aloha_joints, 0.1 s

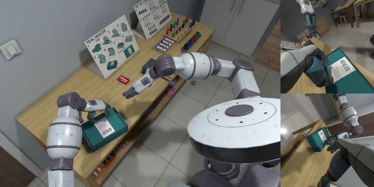R joints 72 63 -44 129 66 -63 -38, 647 -218 1010, 56 -18 -81, 14 98 -13, 119, tips 21 -13 152, 34 130 154, 9 131 154. L joints 81 29 -53 90 89 -83 -54, 709 19 906, 0 0 -100, 22 97 0, 59, tips 22 -20 153, 30 -98 154, 7 -101 154. Torso joints 454. Base. Camera 141 341 1920, 40 -47 -79, -74 -67 2
[1.414, 0.508, -0.931, 1.568, 1.554, -1.457, -0.941, 0.49, 0.022, -0.020, 0.153, 0.030, -0.098, 0.154, 0.007, -0.101, 0.154, 1.253, 1.105, -0.774, 2.246, 1.148, -1.099, -0.670, 1.00, 0.021, -0.013, 0.152, 0.034, 0.130, 0.154, 0.009, 0.131, 0.154, 0.454, 0.000, 0.000, 0.000]

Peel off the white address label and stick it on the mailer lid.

[1.420, 0.570, -0.891, 1.647, 1.582, -1.481, -0.922, 0.58, 0.022, -0.013, 0.153, 0.030, -0.103, 0.154, 0.006, -0.104, 0.154, 1.253, 1.102, -0.776, 2.247, 1.145, -1.101, -0.667, 1.00, 0.021, -0.013, 0.152, 0.034, 0.129, 0.154, 0.009, 0.131, 0.154, 0.454, 0.000, 0.000, 0.000]
